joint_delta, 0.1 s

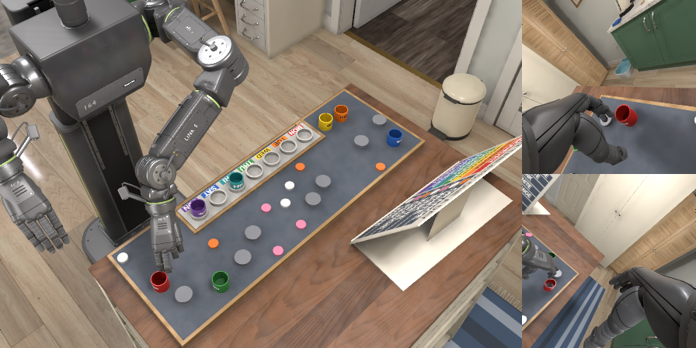R joints -7 120 25 115 101 -61 40, 472 -319 311, 0 0 -100, 100 0 0, 81, tips 13 -10 103, 18 89 104, 3 90 105, -11 90 102, -24 88 86. L joints 99 -1 -110 80 70 -49 60, 538 -153 85, -1 1 -100, -83 56 1, 50, tips 13 -8 105, 20 -71 106, 6 -71 105, -9 -34 55, -18 -33 49. Torso joints 730. Camera 1142 -370 1106, -48 40 -78, 67 74 -3

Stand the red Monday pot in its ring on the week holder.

R501502503497505498498500 L437431542367494492425501t500500500i500500500m500500500r500501500l500500501 T497
